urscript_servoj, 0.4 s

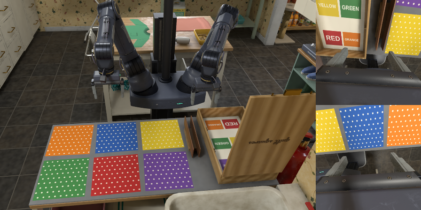R joints -12 5 -17 94 -19 80 -2, 398 -323 221, 0 0 -100, 0 -100 0, 110. L joints -27 21 -6 93 -17 74 27, 437 118 188, 0 0 -100, 0 -100 0, 103. Torso joints 490. Base. Camera 1396 -219 946, -78 9 -62, 11 99 2
servoj([-0.2088, 0.0892, -0.3044, 1.6392, -0.3266, 1.3935, -0.0394]) # right
rq_move(0) # right
servoj([-0.4696, 0.3729, -0.0980, 1.6185, -0.2999, 1.2983, 0.4781]) # left
rq_move(16) # left
set_torso([0.490])
set_base([0.000, 0.000, 0.0000])

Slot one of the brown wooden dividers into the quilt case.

servoj([-0.4482, 0.5142, -0.0982, 1.5664, -0.2979, 1.2096, 0.4729]) # left
rq_move(128) # left
set_base([0.000, 0.000, -0.0003])
